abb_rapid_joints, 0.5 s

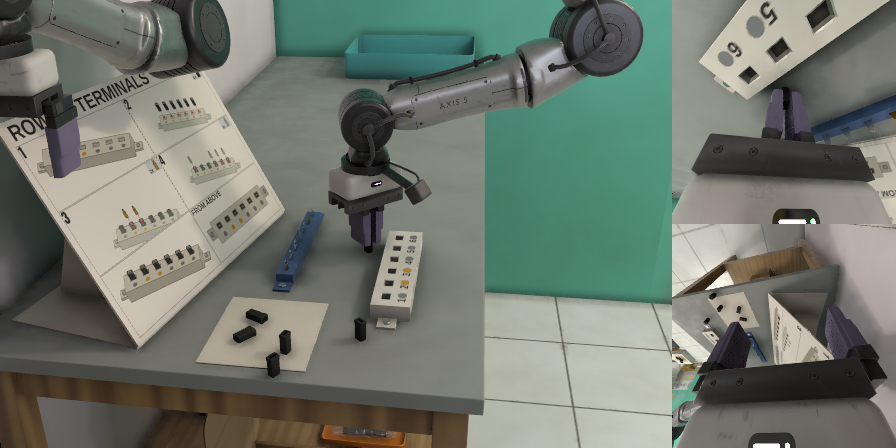R joints 22 -10 12 96 -15 -115 -14, 507 -246 265, 0 0 -100, 0 -100 0, 94. L joints 4 23 -78 99 9 -77 119, 146 51 28, 0 0 -100, 68 -74 0, 8. Torso joints 581. Camera 1155 193 519, -89 -16 -42, -17 99 -2
T_ROB_R: MoveAbsJ [21.9,-9.6,12.0,96.0,-14.6,-115.2,-14.1], vmax, fine, tool0;
T_ROB_R: g_MoveTo 94.0;
T_ROB_L: MoveAbsJ [3.8,23.0,-77.9,98.9,8.7,-77.2,119.3], vmax, fine, tool0;
T_ROB_L: g_MoveTo 7.7;
Set_torso [580.6];

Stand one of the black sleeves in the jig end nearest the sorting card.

T_ROB_L: MoveAbsJ [8.9,25.3,-78.2,103.0,14.0,-80.1,109.9], vmax, fine, tool0;
T_ROB_L: g_MoveTo 0.0;
